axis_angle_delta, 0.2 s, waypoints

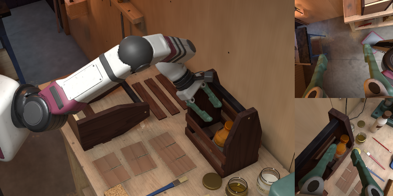R 333 -604 1152, -3 -66 -75, -92 31 -24, 42. L 251 291 1412, 42 -11 -90, -57 -81 -17, 100. Camera -638 -729 2111, 69 24 -68, 29 -96 -4

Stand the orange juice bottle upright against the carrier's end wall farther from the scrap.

right position: -0.1 -0.2 0.1; rotation: -0.87 -0.47 -0.14 0.3
left position: 0.0 0.0 0.0
